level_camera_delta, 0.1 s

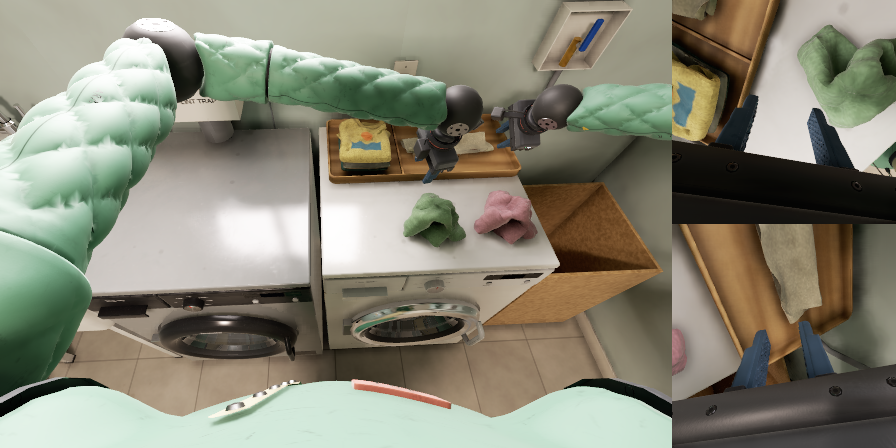R 449 593 672, -3 85 53, -5 -53 85, 31. L 213 575 544, -4 97 24, 22 24 -94, 53. Base. Head 0 56. Camera 722, 0 83 55, 100 0 0

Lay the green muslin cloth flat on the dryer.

R500500500 L488508466492496498500
